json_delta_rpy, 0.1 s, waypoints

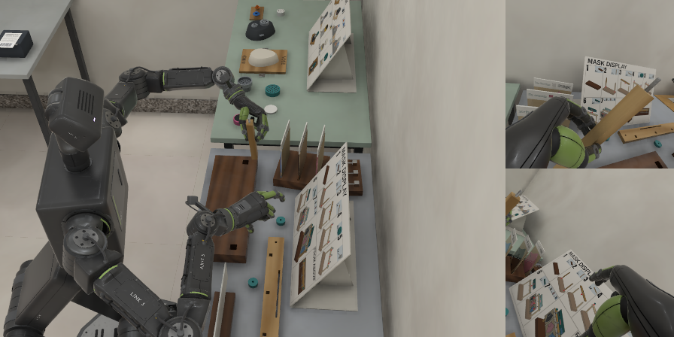R 480 -51 268, 49 28 -82, 71 41 57, 96, tips 15 -12 123, 23 106 124, 6 106 125, -10 40 66, -21 39 60. L 481 312 221, -14 -78 -61, -98 18 0, 15, tips 15 -32 124, 24 -62 125, 6 -62 125, -10 -43 56, -22 -42 51. Base. Camera 386 -1118 1508, 4 71 -71, 99 -10 -4

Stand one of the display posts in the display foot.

{"right": {"position": {"x": 0.1, "y": -0.6, "z": -0.1}, "rotation": {"roll": -0.2, "pitch": -0.2, "yaw": 0.3}, "thumb": {"thumb_x": -0.1, "thumb_y": 0.3, "thumb_z": 0.1}, "index": {"index_x": -0.1, "index_y": 0.0, "index_z": 0.0}, "middle": {"middle_x": -0.2, "middle_y": 0.0, "middle_z": 0.0}, "ring": {"ring_x": 0.0, "ring_y": 0.1, "ring_z": -0.1}, "little": {"little_x": 0.5, "little_y": -0.1, "little_z": 0.1}}, "left": {"position": {"x": -7.9, "y": 34.3, "z": 0.8}, "rotation": {"roll": -9.1, "pitch": 1.6, "yaw": -0.1}, "grip": 0.01, "thumb": {"thumb_x": 1.1, "thumb_y": -12.5, "thumb_z": -3.5}, "index": {"index_x": -1.0, "index_y": 6.8, "index_z": -1.9}, "middle": {"middle_x": -0.4, "middle_y": 6.6, "middle_z": -2.8}, "ring": {"ring_x": 0.4, "ring_y": 1.4, "ring_z": 1.5}, "little": {"little_x": 0.7, "little_y": 1.0, "little_z": 0.8}}}
